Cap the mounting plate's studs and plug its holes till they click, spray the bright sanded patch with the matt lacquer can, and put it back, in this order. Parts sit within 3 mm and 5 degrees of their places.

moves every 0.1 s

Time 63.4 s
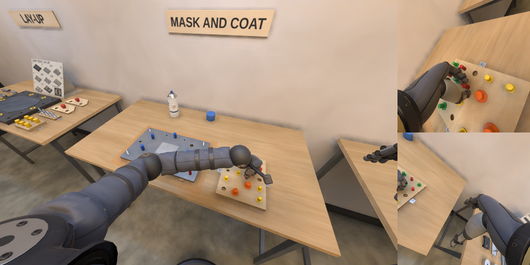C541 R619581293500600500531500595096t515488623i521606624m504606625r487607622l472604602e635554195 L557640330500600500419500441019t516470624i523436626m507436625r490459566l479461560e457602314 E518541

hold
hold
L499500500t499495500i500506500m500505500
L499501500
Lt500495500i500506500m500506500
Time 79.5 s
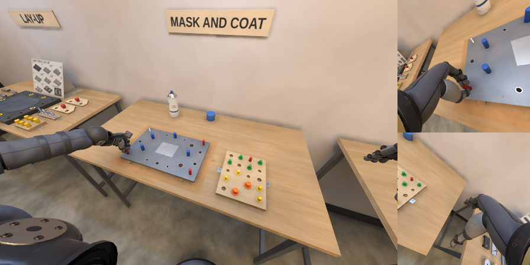C541 R619581293500600500531500595096t515488623i521606624m504606625r487607622l472604602e636554195 L405636365500600500515500401012t515468624i524443625m506441626r490457556l478458551e370558276 E518541

L500488500t500502500r500501504l500501503
L500480502r500502507l501502506
L499485507i500498501r500500504l500501503
L498495512r500500504l500500503
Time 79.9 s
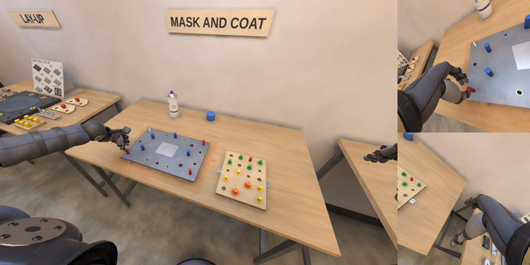C541 R619581293500600500531500595096t515488623i521606624m504606625r487607622l472604602e635554195 L405631366500600500515500401019t515470624i524437625m506436626r490459562l478460556e370557275 E518541

L498504510r500500502l500500502
L499509504r500500502
L500511500
L500512498r500501501l501500501
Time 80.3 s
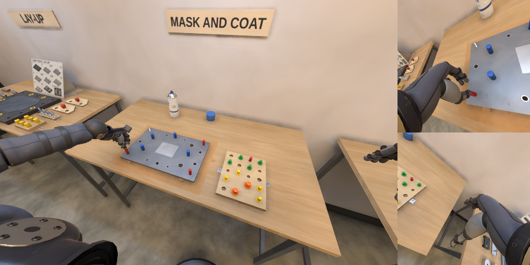C541 R619581293500600500531500595096t515488623i521606624m504606625r487607622l472604602e636554195 L404632369501600500515500401019t515470624i524436626m506436626r490459564l478460558e371560277 E518541

L500515499r500501501
L499517500
Lr500500501l500500501
L498517500t501502501
hold
Lt501503502
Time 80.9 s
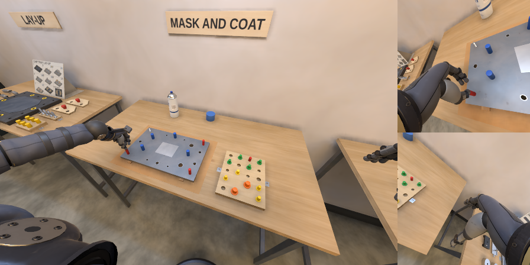C541 R619581293500600500531500595096t515488623i521606624m504606625r487607622l472604602e635554196 L404633370501600501515500401018t514469623i524436626m506436626r490460566l479461560e370560278 E518541

L499516501
L499510501t502503502
L500503500
L506488499t502504501
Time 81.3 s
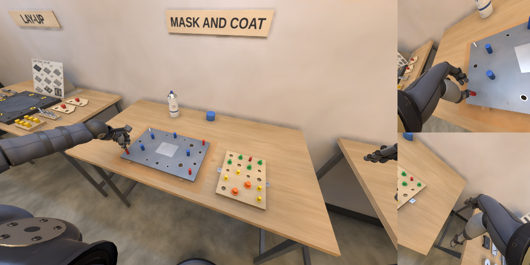C541 R619581293500600500531500595096t515488623i521606624m504606625r487607622l472604602e636554195 L405632369501600499515499401019t515470625i524436626m506436626r490460566l479460560e371560277 E518541

L517475498501501500500t502504501
L533475496501504500500t500501500
L547486494501507500500t499499499
L553495495500508500500t499498499
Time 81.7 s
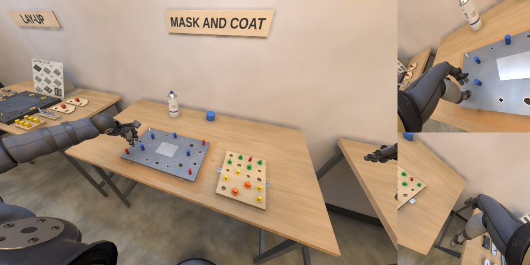C541 R619580293500600500531500595096t515488623i521606624m504606625r487607622l472604602e635554196 L420624367501600501508501400020t516471625i524436626m506436626r490460566l479460560e372562279 E518541

L553500496500509500500
L553501496500510500500e514522521
L553500495500510500500
L554499494500510500500
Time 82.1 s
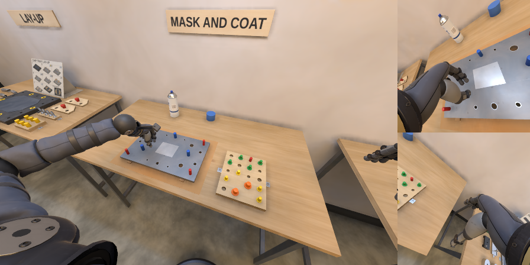C541 R619580293500600500531500595096t515488623i521606624m504606625r487607622l472604602e636554195 L444624365501600500493500400019t515471624i524436626m506436626r490460566l479460560e378572288 E518541

L554500494500511500500
L553500495500512500500
L552500495500512500500
L553500495500512500500
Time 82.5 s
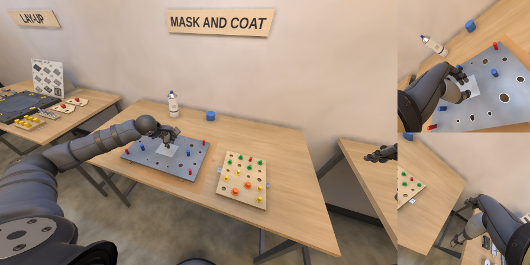C541 R619581293500600500531500595096t515488623i521606624m504606625r487607622l472604602e636554195 L467624362500600500476500403019t515471624i524436626m506436626r490460566l479460560e389582298 E518541

L553500494500513500500
L553500494500513500500
L553500495500513500500e534511522
L553500495500513499500e536509521
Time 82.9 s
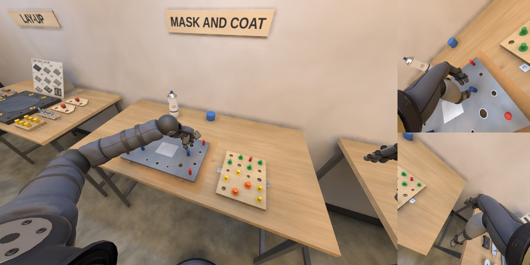C541 R619580293500600500531500595096t515488623i521606624m504606625r487607622l472604602e635554195 L490624360500600500458500409019t515471624i524436626m506436626r490460566l479460560e403589307 E518541

L553500495500513499500e537508519
L553500494500512500500
L554499495500512500500
L554500494500512499500
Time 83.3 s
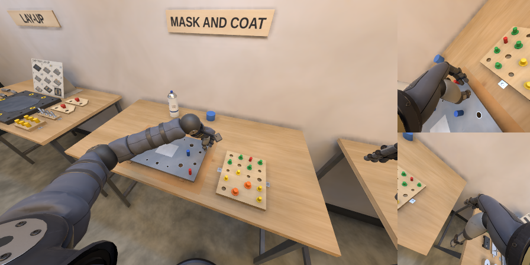C541 R619580293500600500531500595096t515488623i521606624m504606625r487607622l472604602e636554195 L513624358500600499442499419019t515471624i524436626m506436626r490460566l479460560e420592315 E518541

L553500494501512499500
L552500494501511500500
L552500495500510500500
L553500495500510499500e543496506
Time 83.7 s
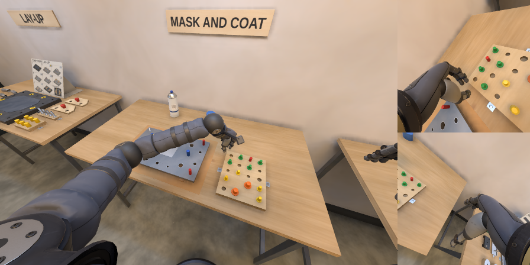C541 R619580293500600500531500595096t515488623i521606624m504606625r487607622l472604602e636554195 L536624356500600499429499430019t515471624i524436626m506436626r490460566l479460560e440593319 E518541

L553500495500509499500e545494504
L553499494500508500500e547492502
L552502494501507500500
L544512496501506499500
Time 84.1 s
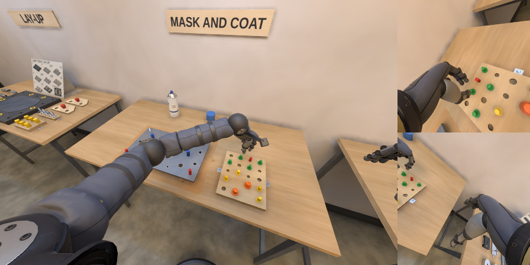C541 R619581293500600500531500595096t515488623i521606624m504606625r487607622l472604602e635554195 L559625353500600500421500439019t515471624i524436626m506436626r490460566l479460560e460590320 E518541

L533524497500504499500
L517530498
L504530500
L499524500
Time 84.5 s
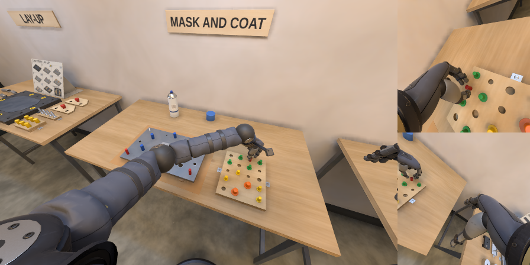C541 R619581293500600500531500595096t515488623i521606624m504606625r487607622l472604602e635554195 L565637353500600499420500441019t515471624i524436626m506436626r490460566l479460560e468593317 E518541

L499516500
L499508500
hold
hold
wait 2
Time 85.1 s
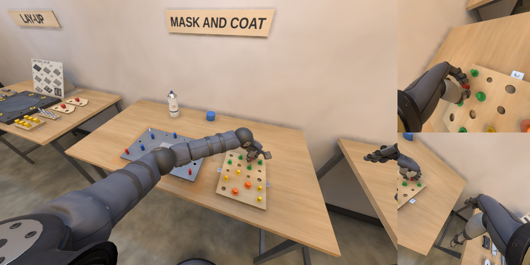C541 R619581293500600500531500595096t515488623i521606624m504606625r487607622l472604602e635554195 L565640353500600500420500440019t515471624i524436626m506436626r490460566l479460560e468595316 E518541

L500501500t500496500i500506500m500505500
L500502500t500495500m500506500
Lt500495500i500507500m500506500
Lt500495500i500507499m500506499
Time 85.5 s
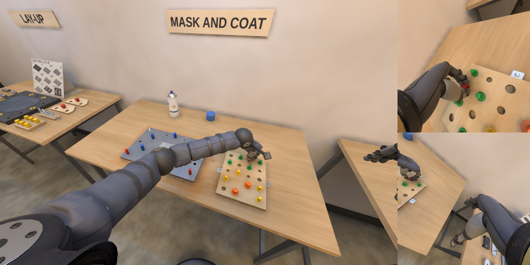C541 R619581293500600500531500595096t515488623i521606624m504606625r487607622l472604602e635554195 L565640353500600500420500440009t515466625i524443626m506441626r490460566l479460560e468596315 E518541

Lt500495500i500507500m500504500
L499499500t500498499i500502499m500502499
L499494500t500492497i499503498m500504498r500500498l500500499
L500486500t501487495i498505497m500507496r500500497l500500497
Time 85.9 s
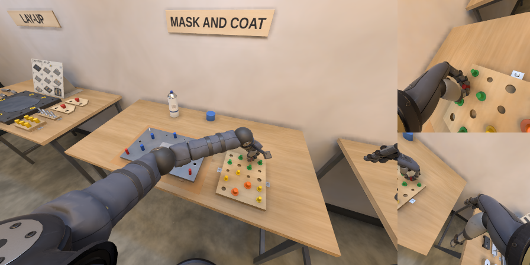C541 R619581293500600500531500595096t515488623i521606624m504606625r487607622l472604602e635554195 L565639353500600500420500440006t515465624i524446625m506443626r490460565l478460559e468595316 E518541

L500474500t501489496i499503498m500505497l501500497
L497464501t500490497i499504498m499506497r500500497
L485464506500499500500r500500497l501499498e487484511
L472469511500497500500t500491498l501500498e476486512
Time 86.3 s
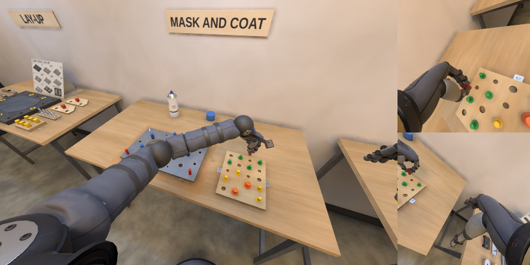C541 R619581293500600500531500595096t515488623i521606624m504606625r487607622l472604602e635554195 L561625355500600500420500439004t516464624i524446625m506442625r490460562l479460556e465590319 E518541

L460482516500495500500t500491497m500507497r500500497l500500498
L452493519500494500500i499504499l500500498
L449499521499492500500t500490497i499505499r500500497l500500498
L450499521499491500500t500491497i499504499l500499498
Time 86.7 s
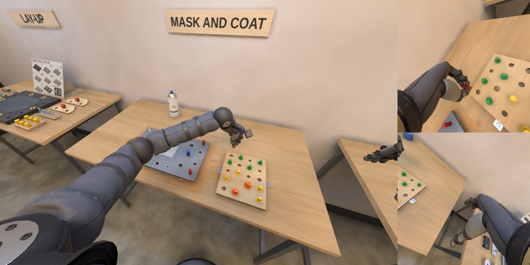C541 R619581293500600500531500595096t515488623i521606624m504606625r487607622l472604602e636554195 L541621363501600500427500431004t516464624i524446625m506443625r490460559l479460553e450589321 E518541

L451500520500491501500r500499498l500499498
L450500520500491501500
L450499521500490500500r499499499l500499499e463497496
L450499521500489500500e464495495
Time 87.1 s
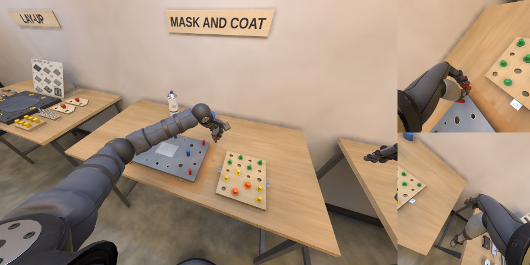C541 R619581293500600500531500595096t515488623i521606624m504606625r487607622l472604602e635554195 L522621371501600500436500423004t516464624i524446625m506443625r490459557l478459552e433589320 E518541

L450500520500489500500r499499499l500499499
L450500520500488500500
L450499520500488500500
L450499520500488501500r500498499
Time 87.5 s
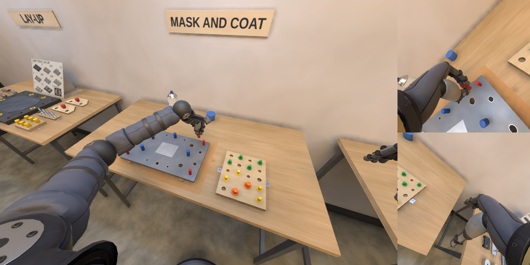C541 R619581293500600500531500595096t515488623i521606624m504606625r487607622l472604602e635554195 L497621380501600500453501412004t516464624i524446625m506443625r490458556l478458551e420588317 E518541

L450500520500488501500
L450499521500488500500
L450499520500489500500e477491492
L450499520500489500500
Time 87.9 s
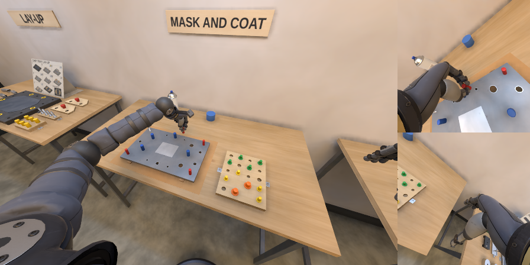C541 R619581293500600500531500595096t515488623i521606624m504606625r487607622l472604602e635554195 L478621388501600500467500406004t516464624i524446625m506443625r490457556l478458551e409586313 E518541

L450499520500489500500
L450500520500489500500
L450500521500489501500
L450499521500490501500
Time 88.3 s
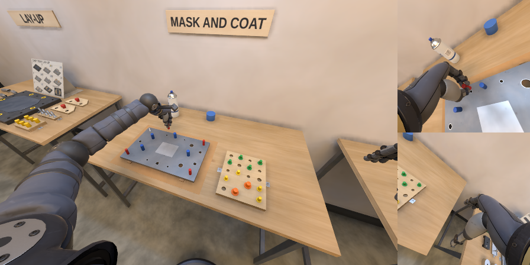C541 R619581293500600500531500595096t515488623i521606624m504606625r487607622l472604602e636554195 L454621398500600500485500401004t516464624i524446625m506443625r490457556l478458551e403583310 E518541

L450498520500491500500
L450499520500491500500
L451499520501492500500
L454500519501493500500t499490496
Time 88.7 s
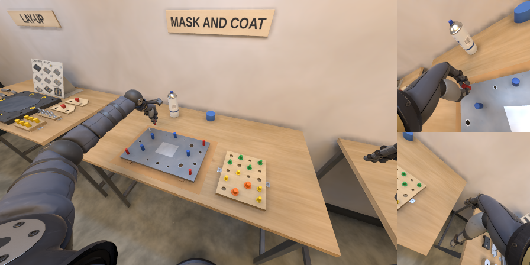C541 R619581293500600500531500595096t515488623i521606624m504606625r487607622l472604602e636554195 L432620407501600500497500400004t516464624i524446625m506443625r490457556l478458551e400581309 E518541

L462505515500495501500t500488496i499505498m500508497e499493502
L473511511500497501500t500487496i499506498e501497502
L484513507t500489497i499505499
L494514503t500491498i499503499m499507497
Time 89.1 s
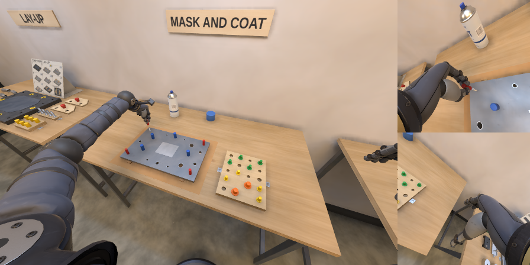C541 R619580293500600500531500595096t515488623i521606624m504606625r487607622l472604602e636554195 L422624411500600500501500400004t515463624i524447625m506442626r490457556l478458551e400580310 E518541

L499509501
hold
L500500499
hold
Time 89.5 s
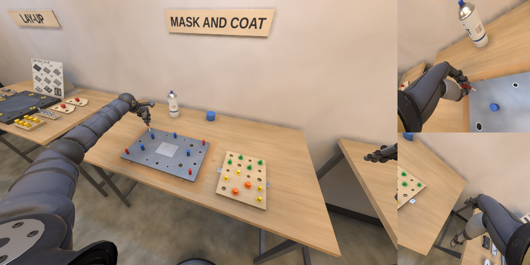C541 R619580293500600500531500595096t515488623i521606624m504606625r487607622l472604602e635554195 L422626411500600500501500400004t515463624i524446625m505442626r490457556l478458551e401581310 E518541

hold
L500502500
L501505500
L501506500
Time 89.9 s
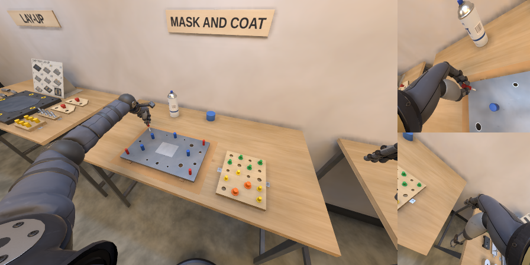C541 R619580293500600500531500595096t515488623i521606624m504606625r487607622l472604602e636554195 L422627411500600500501500400004t515463624i524446625m505442626r490457556l478458551e401581309 E518541

L500506500
L500506500
L500506500
L500505500
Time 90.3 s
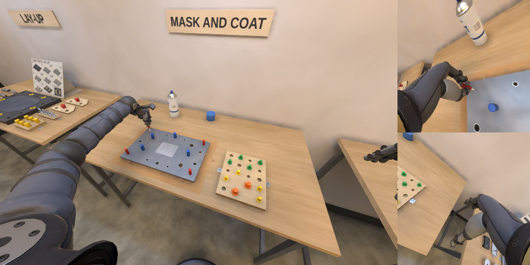C541 R619580293500600500531500595096t515488623i521606624m504606625r487607622l472604602e636554195 L422630411500600500501500400004t515463624i524446625m505442626r490457556l478458551e401582309 E518541

L500505500
L500505499
L500504499
hold
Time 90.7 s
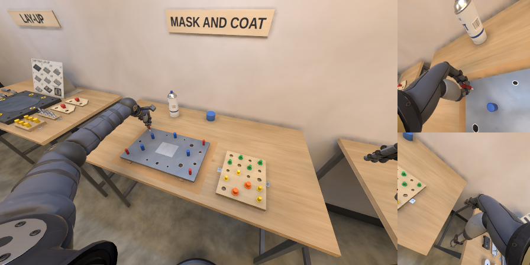C541 R619580293500600500531500595096t515488623i521606624m504606625r487607622l472604602e636554195 L422632411500600500501500400004t515463624i524446625m505442626r490457556l478458551e401583309 E518541

hold
hold
L500505500
L500509500t500494498i499502499m500506497
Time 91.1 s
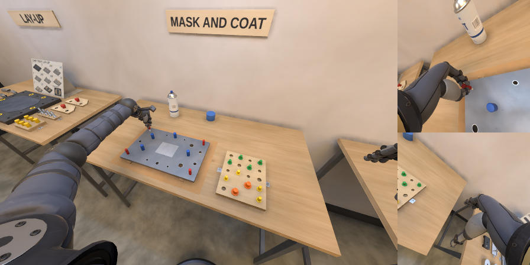C541 R619580293500600500531500595096t515488623i521606624m504606625r487607622l472604602e635554195 L422633411500600500501500400004t515463624i524446625m505442626r490457556l478458551e402583309 E518541

L501510500t500498499i500501500m500502499
L500508500t500501500i500499500m500499500
L500506500t500502500i500498500m500498500
Lt500503500i500497500m500497500
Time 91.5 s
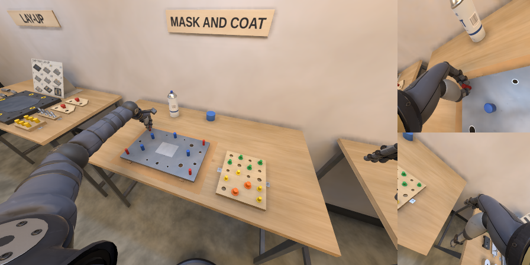C541 R619580293500600500531500595096t515488623i521606624m504606625r487607622l472604602e636554195 L422636411500600500501500400008t515465624i524444625m505440626r490457556l478458551e402584309 E518541

Lt500504500i500496500m500496500
L499497500t500505500i500491500m500494500r500502504l500502503
L499488500t500503500i500493500m501497499r500501503l500501503
L500480502r500502507l501502506
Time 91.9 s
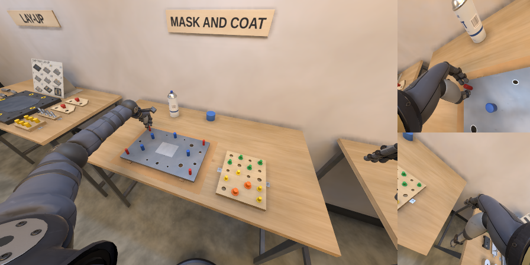C541 R619580293500600500531500595096t515488623i521606624m504606625r487607622l472604602e636554195 L422633411500600500501500400019t515470624i524436625m506436626r490458559l478459553e402584309 E518541

L500485509i500499500r500501504l501501503
L500495515r500500504l501502504
L500504512r500500502l501501503
L500508505r500500502
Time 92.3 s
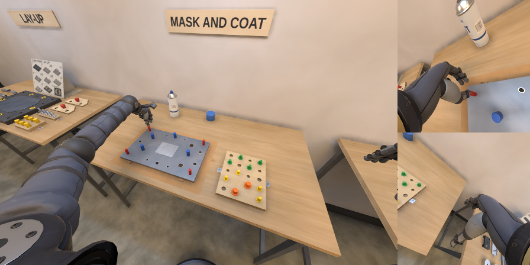C541 R619581292500600500531500595096t515488623i521606624m504606625r487607622l472604602e635554195 L422632416500600500501500400019t515470624i524436625m506436625r490459564l479461558e406582313 E518541

L500510500r500500502l500500502
L499512499r500500502
L499515499r500501501
L499517500r500501501
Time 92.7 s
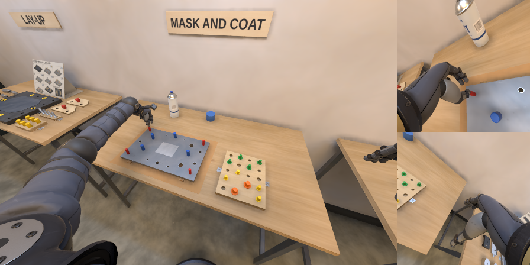C541 R619581293500600500531500595096t515488623i521606624m504606625r487607622l472604602e635554197 L422632417500600501501501400018t514469624i524436625m506436625r490459566l478461560e407583315 E518541

L498517501499500500500t500502501
L498517501t501502501
Lt501502501
hold
L498515501t501503501
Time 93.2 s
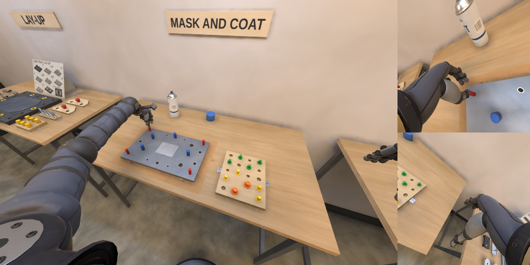C541 R619581293500600500531500595096t515488623i521606624m504606625r487607622l472604602e635554196 L422633417501600501501501400018t514469624i524436625m506436625r490460566l478461560e408583315 E518541

L498510501t502503501
L499502500
L505487494t502503502
L514473487t501506501i500497500m500497500
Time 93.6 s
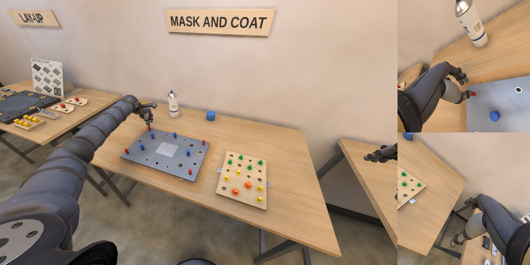C542 R619580292500600500531500595096t515488623i521606624m504606625r487607622l472604602e636554194 L424629414501600500501500400021t516472625i524436625m506436625r490460566l478461560e406582312 E518541

L526474475501503500500t500503500e479493488
L536486466500507500500t499501499m500498500
L540496463500509500500
L541501464500509500500
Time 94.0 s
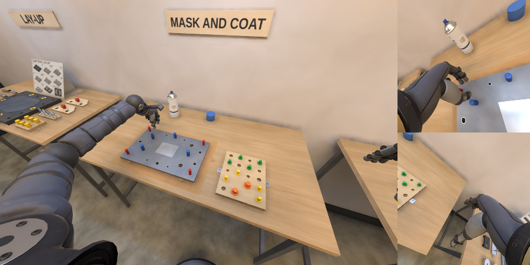C541 R619581293500600500531500595096t515488623i521606624m504606625r487607622l472604602e635554195 L439624401500600501491501400025t515474624i524433625m506433625r490460566l478461560e398582307 E518541

L541502463499509500500
L541501463499510499500
L541500462499510499500
L542500462499511500500
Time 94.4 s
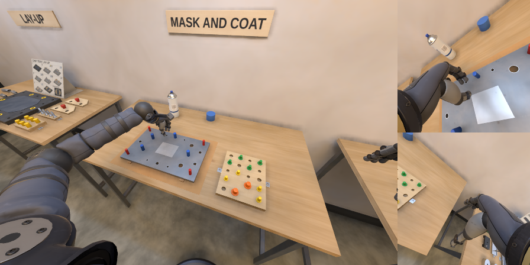C541 R619581293500600500531500595096t515488623i521606624m504606625r487607622l472604602e635554195 L457624384500600501477501403025t515474624i524433625m506433625r490460566l478461560e394583303 E518541

L541500463499511500500e501502500
L541500464500512500500e503502502
L541500464500512500500
L541500463499512499500
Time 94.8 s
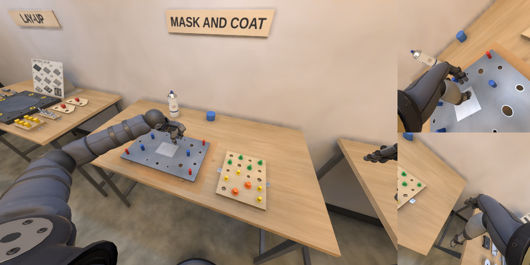C541 R619581293500600500531500595096t515488623i521606624m504606625r487607622l472604602e636554195 L475624368500600501460500408025t515474624i524433625m506433625r490460566l478461560e396585304 E518541

L541500463499512499500
L541500464500512500500
L541500464500512500500
L541500464500512500500
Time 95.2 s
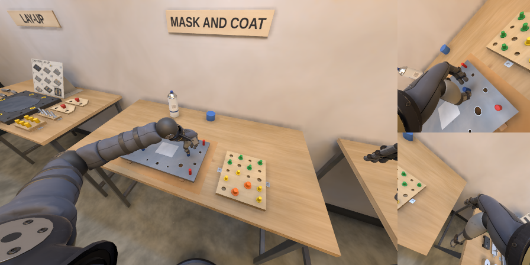C541 R619581293500600500531500595096t515488623i521606624m504606625r487607622l472604602e636554195 L492624352500600500444501417025t515474624i524433625m506433625r490460566l478461560e402589306 E518541

L541500463499512500500e522509511
L541499463499511500500e525508512
L540500463500510500500
L541500463500510500500
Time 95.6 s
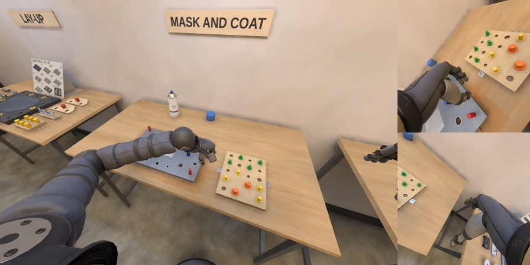C541 R619580293500600500531500595096t515488623i521606624m504606625r487607622l472604602e635554195 L510624336500600500432500427025t515474624i524433625m506433625r490460566l478461560e413594311 E518541

L541500463500510500500
L541500464500509499500
L540500464500508500500
L539502464500507500500
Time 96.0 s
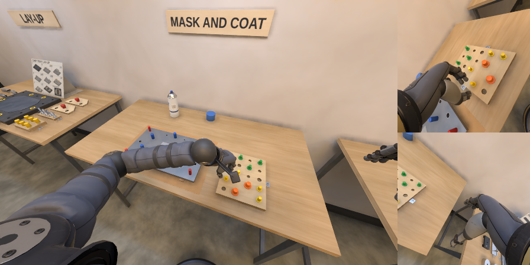C541 R619581293500600500531500595096t515488623i521606624m504606625r487607622l472604602e636554195 L528624321500600500423500436025t515474624i524433625m506433625r490460566l478461560e429599314 E518541

L535512468500506500500
L528523475499504500500e525513495
L516529486499502499500e510512493
L505530495500501499500
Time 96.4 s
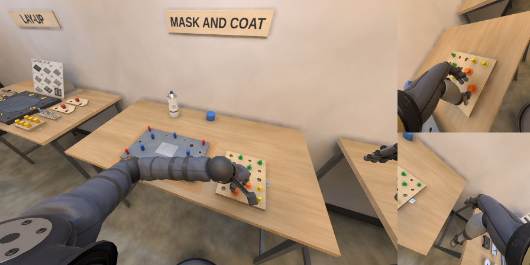C541 R619581293500600500531500595096t515488623i521606624m504606625r487607622l472604602e635554195 L538634312500600500420500441025t515474624i524433625m506433625r490460566l478461560e440604313 E518541

L499525500
L498517501
L499508500
hold
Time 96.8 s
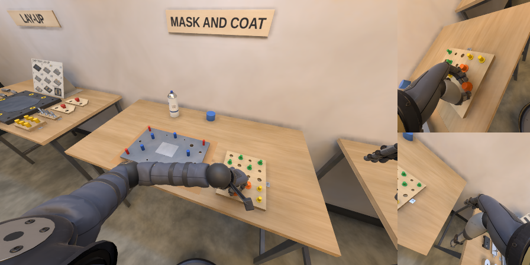C541 R619580293500600500531500595096t515488623i521606624m504606625r487607622l472604602e635554195 L537640312500600500420500441025t515474624i524433625m506433625r490460566l478461560e439607310 E518541

L500500500
hold
Lt500495500i500504500m500504500
L500501500i500505500m500505500
L501501501t500495500i500505500
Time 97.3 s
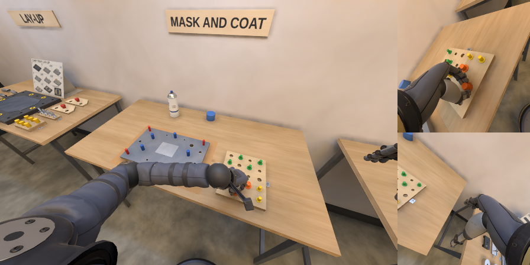C541 R619580293500600500531500595096t515488623i521606624m504606625r487607622l472604602e636554195 L537640312500600500420500441018t515470624i524437625m506437625r490460566l478461560e439607310 E518541

Lt500496500i500505500m500505500
L500500500t500496500i500505500m500505500
Lt500501500i500505500m499500500
Li500506500m500499500
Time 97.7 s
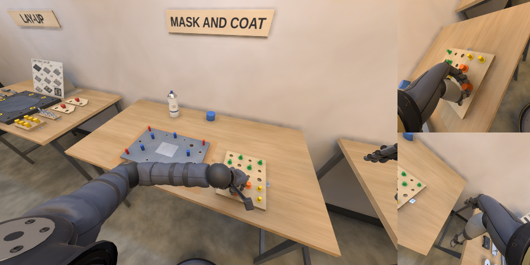C541 R619581293500600500531500595096t515488623i521606624m504606625r487607622l472604602e635554195 L538640312501600500420500441014t515469625i524441626m506439626r490460566l478461560e439607310 E518541

L500495500t500494498i499502499m500504498
L499487500t501487497i499504498m500507498r500500497l501499498
L500476500t500490497i499502498m500506498
L498467501t500490497i499504498r500500497l501500497
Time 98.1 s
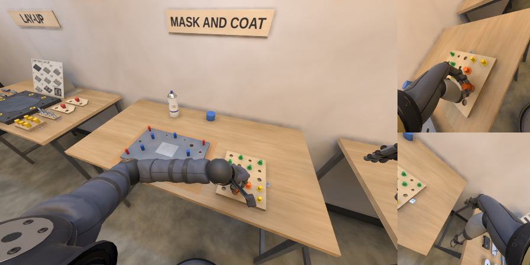C541 R619580293500600500531500595096t515488623i521606624m504606625r487607622l472604602e636554195 L538633312501600500420500441012t515467624i524442625m506439626r490460564l479460558e440606312 E518541

L489464505500498500500t500490497m500506497r500500497l501500497
L478467512500496500500r500500497
L467480519500492500500m499507497r500500497l500500498
L458493523500488500500r500500497l500500498e462490498
